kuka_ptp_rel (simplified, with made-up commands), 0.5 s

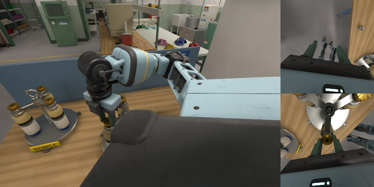R joints 94 69 -61 133 -85 103 157, 350 -301 224, 0 1 -100, -100 6 0, 34. L joints 125 56 -81 120 -73 104 -96, 397 253 317, 0 1 -100, 31 -95 0, 64. Torso joints 450. Base. Head -66 38. Camera 122 -79 578, 32 -72 -61, -91 -41 0

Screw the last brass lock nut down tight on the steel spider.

R: PTP_REL {A1 0.10, A2 0.21, A3 0.22, A4 0.84, A5 0.42, A6 0.17, A7 1.26}
R: GRIP(0.2)
L: PTP_REL {A1 0.07, A2 0.16, A3 0.07, A4 0.27, A5 0.09, A6 0.00, A7 0.13}
